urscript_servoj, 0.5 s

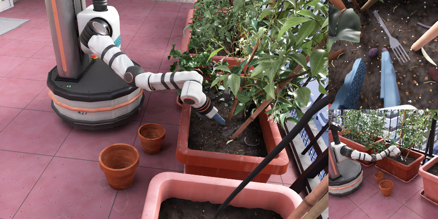R joints 55 30 50 50 -79 132, 629 -371 266, 60 35 -72, 50 -87 0, 33. Torso joints 78. Camera 504 -1305 905, -9 83 -55, 99 13 3
servoj([0.9629, 0.5267, 0.8789, 0.8756, -1.3716, 2.3083])
rq_move(167)
set_torso([0.078])

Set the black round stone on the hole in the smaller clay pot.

servoj([0.9869, 0.5043, 0.7898, 0.8919, -1.3128, 2.3094])
